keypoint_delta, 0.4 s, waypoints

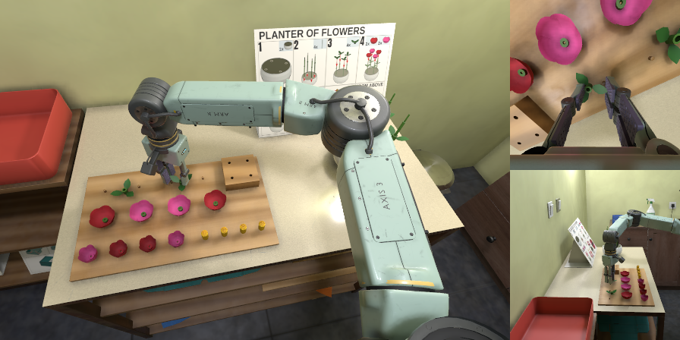R -172 593 400, 0 100 0, -95 0 32, 34. Base. Camera 629, 5 81 59, 100 -6 0

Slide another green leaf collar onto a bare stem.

R601410532495499499505499498
